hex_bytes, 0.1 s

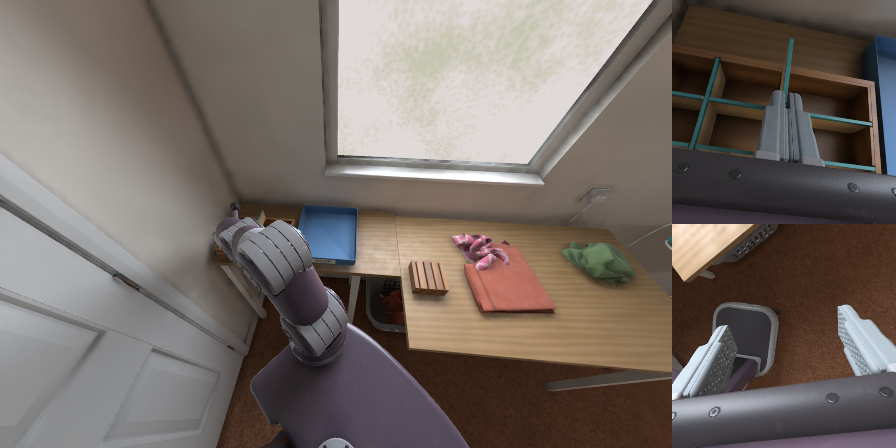R 437 512 -98, 17 92 35, 87 2 -49, 94. L -334 710 605, 7 61 79, 100 0 -9, 3. Base. Head 47 50. Camera 845, 0 76 65, 100 0 0

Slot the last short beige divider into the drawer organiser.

8008008008008008000007E5803816800800800FFF800800800800800
